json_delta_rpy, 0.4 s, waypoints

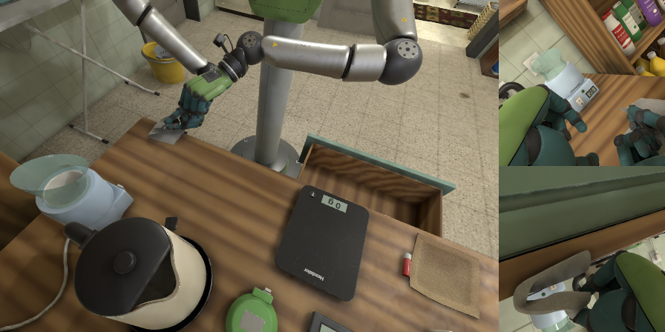R 547 -184 905, 87 -44 21, 48 70 -53, 0, tips 14 40 125, 19 53 126, 7 45 63, -11 43 56, -22 42 51. L 538 -106 957, 35 -24 -90, -75 50 -43, 15, tips 15 -25 124, 15 -68 125, 6 -43 74, -10 -40 66, -21 -39 60. Camera 911 172 1388, -53 -16 -83, -33 94 2

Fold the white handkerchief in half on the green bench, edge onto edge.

{"right": {"position": {"x": -2.8, "y": -33.8, "z": 28.9}, "rotation": {"roll": 34.0, "pitch": 0.0, "yaw": -1.6}, "thumb": {"thumb_x": 2.3, "thumb_y": 13.9, "thumb_z": -4.8}, "index": {"index_x": 0.1, "index_y": -15.0, "index_z": -6.2}, "middle": {"middle_x": 0.0, "middle_y": 0.0, "middle_z": -0.1}, "ring": {"ring_x": -0.2, "ring_y": 0.3, "ring_z": -0.2}, "little": {"little_x": 0.5, "little_y": 0.0, "little_z": 0.0}}, "left": {"position": {"x": -12.7, "y": 33.6, "z": -14.1}, "rotation": {"roll": -5.3, "pitch": -8.4, "yaw": -2.9}, "thumb": {"thumb_x": 0.1, "thumb_y": 0.2, "thumb_z": 0.0}, "index": {"index_x": -0.9, "index_y": 0.0, "index_z": 0.0}, "middle": {"middle_x": -0.1, "middle_y": 0.4, "middle_z": -0.1}, "ring": {"ring_x": -0.1, "ring_y": 0.0, "ring_z": 0.0}, "little": {"little_x": 0.2, "little_y": 0.1, "little_z": 0.0}}}
